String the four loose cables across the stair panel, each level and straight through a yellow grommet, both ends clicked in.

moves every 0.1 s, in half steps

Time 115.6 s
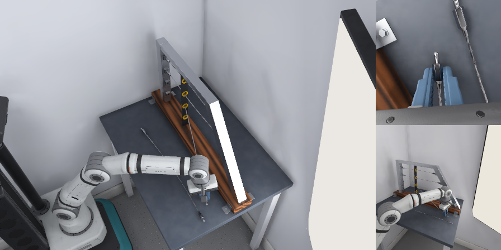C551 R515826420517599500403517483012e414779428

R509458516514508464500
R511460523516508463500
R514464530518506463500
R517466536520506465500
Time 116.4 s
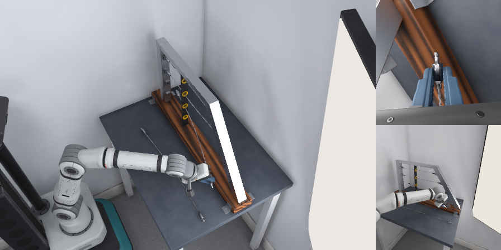C551 R522811433561576521422562502012e393770429

R523466554524500466500
R522460558520498465500
R522452560510496465500
R520444558497494465500
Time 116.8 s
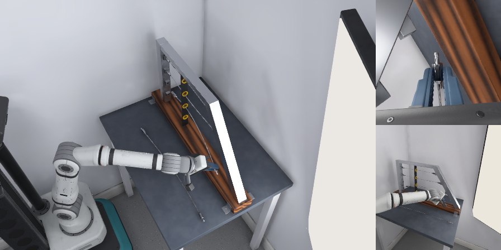C551 R526803444577556530439578510012e389768431

R518442551484492468500
R512446539476492470500
R509450526473494472500
R504454517473498472500
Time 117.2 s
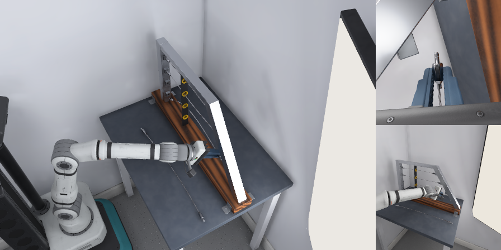C551 R529793453586543527457590496012e386768433

R502462509477500474500
R501472504482500480500
R500486500490500488500
hold
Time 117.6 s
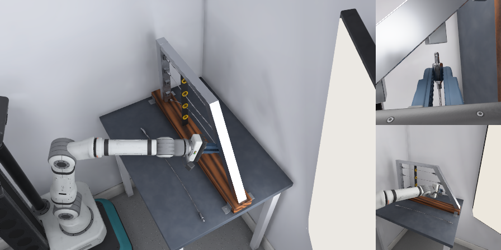C551 R529787454592533522470594484012e383767433

R500498500
hold
hold
hold
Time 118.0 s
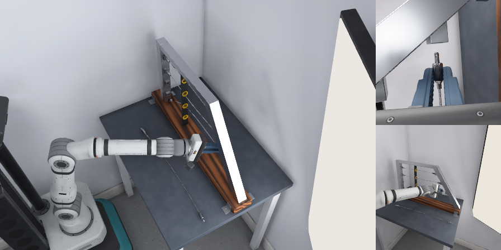C551 R529786454592533522471594484012e383767433

hold
hold
R499502496498500500500
R498502491498498500500
R500502490
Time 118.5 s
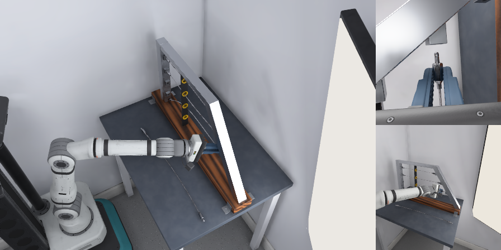C551 R529787453592533523471594483012e383767433

R502500492
R504500493
R504498493
R506500491
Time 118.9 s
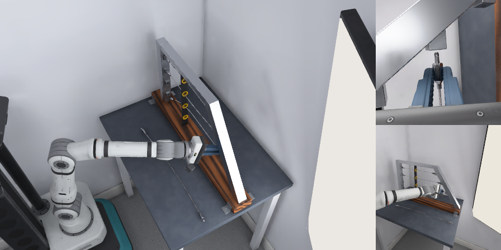C551 R530787452592533523471594482012e383767433

R506500493
R504500493
R504500493
hold
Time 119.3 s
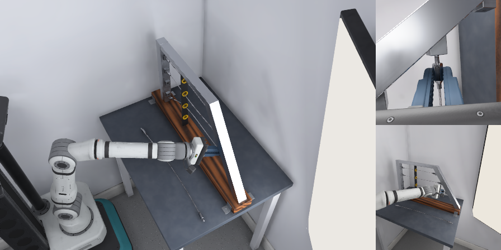C551 R531787450592533523471594482012e384767433

hold
hold
hold
R504500493
R507500487500502500500
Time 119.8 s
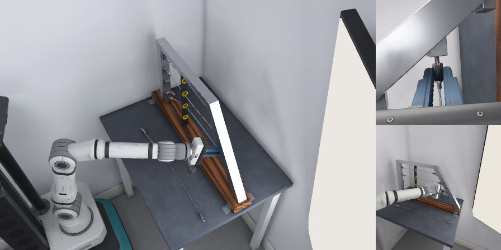C551 R531787450592533523471594482012e385767433

R510500482
R512500482498504498500
R513500478
R513500480
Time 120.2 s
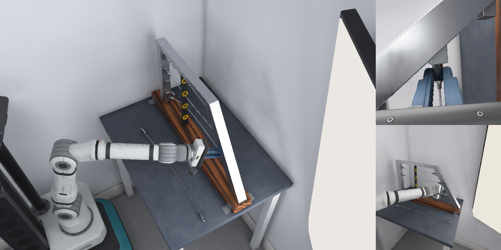C551 R532787448592533523471594482012e386768432

hold
hold
R504500491500504500500
R500500498500502500500
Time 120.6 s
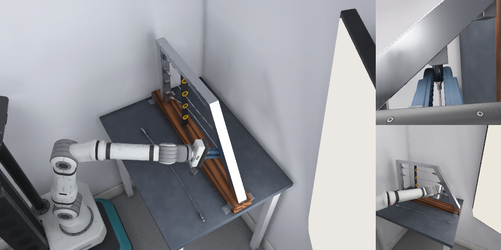C551 R532787448592533523471594482012e386768432

R500500500
hold
hold
R498500502
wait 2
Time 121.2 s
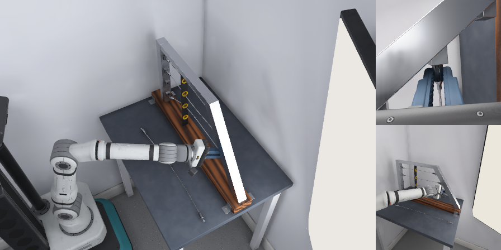C551 R532787448592533522471594483012e385768432

R498500502500500500510
R497500503500500500506
hold
hold
R491496496
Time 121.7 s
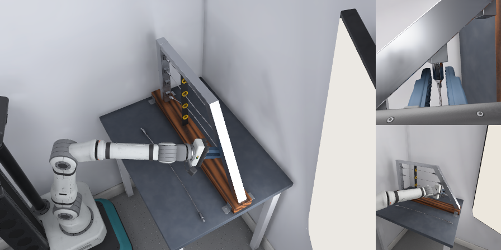C551 R532787448592533522471594483018e385768432

R471490492
R449484497500498502512
R435486515497494505500
R429494544494488509500
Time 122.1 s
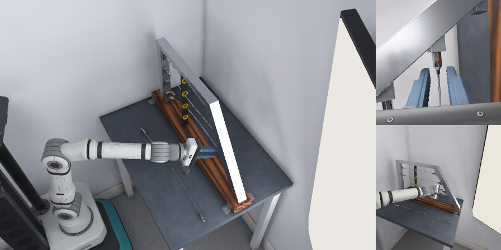C551 R523785449591534524470594481026e377766432

R428504574491482512500
R431510593490480516500
R433512602488480516500
R435512602487484512500
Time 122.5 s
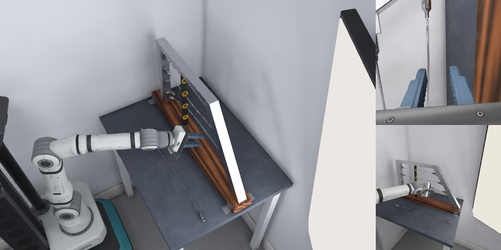C551 R509786466584544532464589471030e368765433

R437512603489488506500
R439512601489490502500
R441512602490492500500
R443512602489496495500
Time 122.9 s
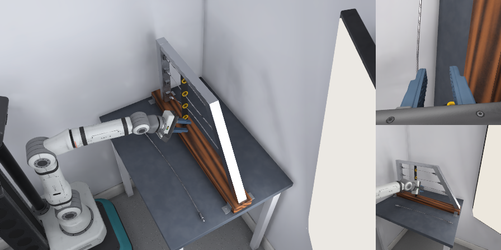C551 R497789487580549534464585461030e363765432

R443512602489498494500
R443512602490498492500
R443512602490498492500
R443512602490498492500
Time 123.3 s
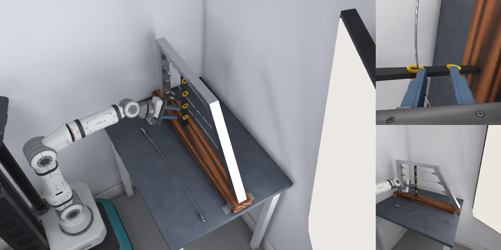C551 R485791507583547531469584454030e363765433

R445512601490500492500
R446510599492500492500
R449510595492500492500
R456508578492498492500
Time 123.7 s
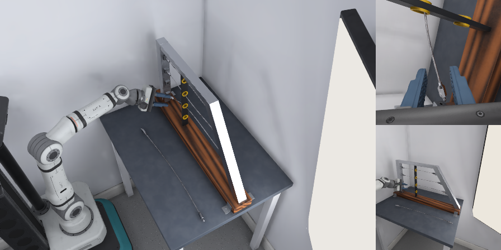C551 R474793528585544528474582449030e367765439

R469508559
R480504535497500497500
hold
hold
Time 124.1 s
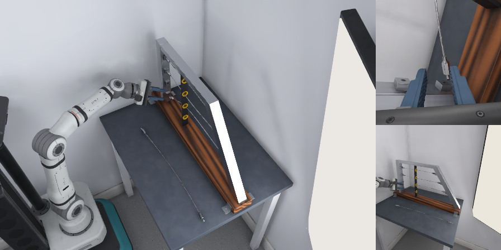C551 R469795536586543526476581446030e368766443

hold
R500500500
R503506503498498500496
R513520507493498496500
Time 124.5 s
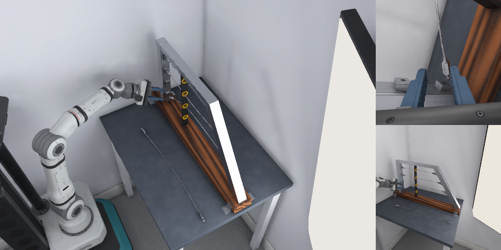C551 R470795536586543527477580445030e369766443

R522532511489498495500
R528536512489498495500
R528528510493498496500
R528522510495500497500
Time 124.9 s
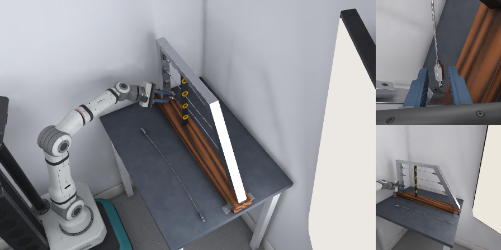C551 R475802539587542525480577440026e372766448

R529516508
R527514508
R520510504
hold
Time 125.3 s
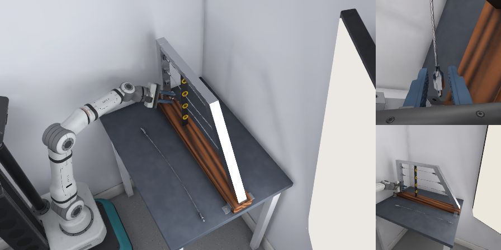C551 R480804540588542524480577439026e375768451

R502500500
hold
R500500500500500500474
hold
hold
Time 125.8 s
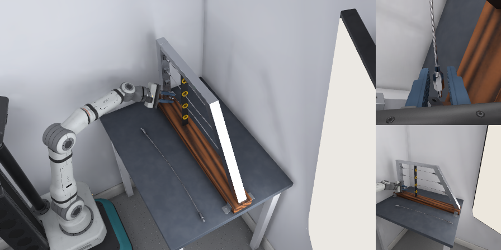C551 R480804540588542524480577439019e375768451

hold
hold
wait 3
R503484497507500504500
R504468493515500507500
